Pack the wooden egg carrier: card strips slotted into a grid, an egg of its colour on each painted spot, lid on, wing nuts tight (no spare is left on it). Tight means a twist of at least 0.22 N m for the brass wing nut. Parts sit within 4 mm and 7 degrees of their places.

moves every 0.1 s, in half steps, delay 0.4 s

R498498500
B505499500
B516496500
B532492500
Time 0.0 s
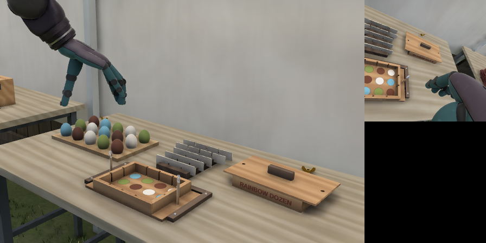C517 R453548452500600500592500538096t515488623i521606624m504606625r487607622l472604602e380424432

B545489500
B552487500
B552487499
B546489499
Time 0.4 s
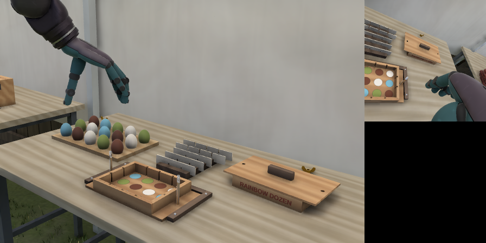C517 R456548452500600500592500538096t515488623i521606624m504606625r487607622l472604602e383423432

B535492500
B521495500
hold
hold
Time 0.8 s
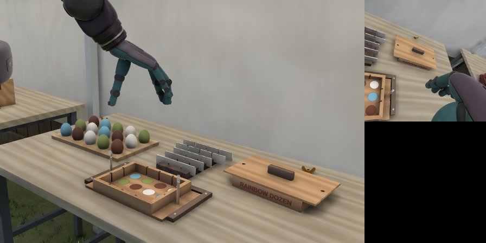C517 R481548456500600500592500538096t515488623i521606624m504606625r487607622l472604602e404423436

hold
hold
hold
hold
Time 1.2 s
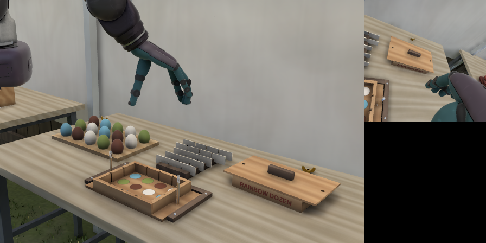C517 R488548457500600500592500538096t515488623i521606624m504606625r487607622l472604602e415423437

hold
hold
hold
R498504500e500504500
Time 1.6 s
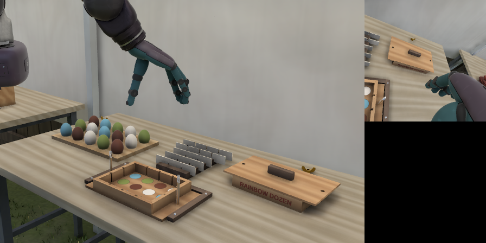C517 R488548457500600500592500538096t515488623i521606624m504606625r487607622l472604602e414423437

R498514500e500514500
R498528500e500530500
R498542500e500544498
R498556500e501556487
R498564500e502566475
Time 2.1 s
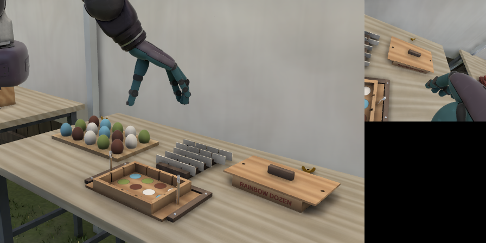C517 R488549457500600500592500538096t515488623i521606624m504606625r487607622l472604602e415424437

R498562500e501564479
R498556500e500558490
R498552498e500554498
R498548500e499550504
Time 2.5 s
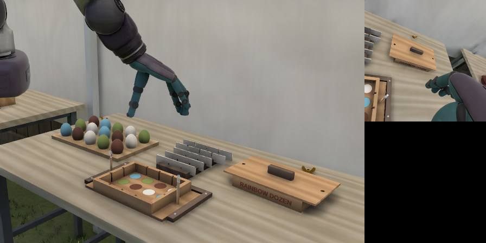C517 R488555457500600500592500538096t515488623i521606624m504606625r487607622l472604602e415430436

R498550500e499550504
R498550500e499552504
R498552500e500552502
R498552500e500552500
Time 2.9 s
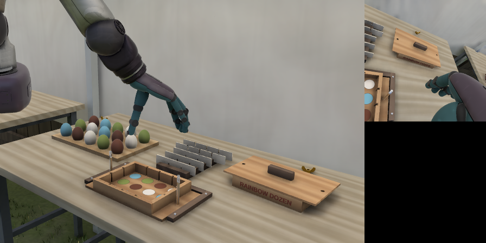C517 R488566457500600500592500538096t515488623i521606624m504606625r487607622l472604602e415441434

R498552500e500554498
R498552500e500554500
R498552500e500554500
R498552500e500552502
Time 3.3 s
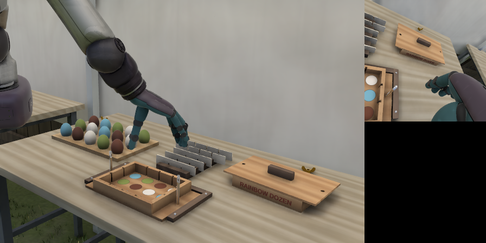C517 R488575457500600500592500538096t515488623i521606624m504606625r487607622l472604602e415449434

R498548500e500548508
R498540500e497540523
R498526500e498528525
hold
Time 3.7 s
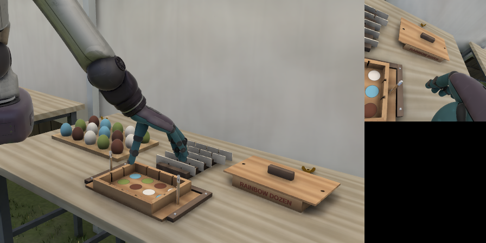C517 R488584457500600500592500538096t515488623i521606624m504606625r487607622l472604602e415458434

hold
hold
hold
hold
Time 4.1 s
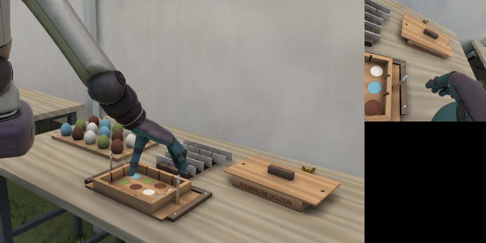C517 R488590457500600500593500538096t515488623i521606624m504606625r487607622l472604602e415466436

Ri501500500r500495501
Rm501500500r500472499l501485506
Ri502500500m502500500r501440477l505454502
Rr502441452l507437478
Rr505466447l506453454
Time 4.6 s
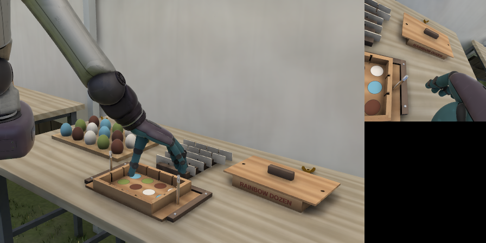C517 R488591457500600500592500538096t515488623i521606624m504606625r487607622l472604602e415466437

Rr503492468l504481457
Rr500499492l500500479
Rr500500498l500501493
R502502508500498500500t500509501i501488501m500491500r499500497l501500497
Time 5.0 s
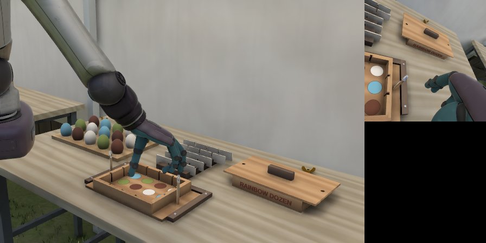C517 R488591457500600500592500538096t515488623i523605624m506606625r488548600l474558604e415466437

R509504529500496500500t500512501i501485501m500488500
R520510559500490500500t500513501i500487500m500488500
R532516595500486500500t500512500i500489500m500488500
R543522624500480500500t500513500i500488500m500488500
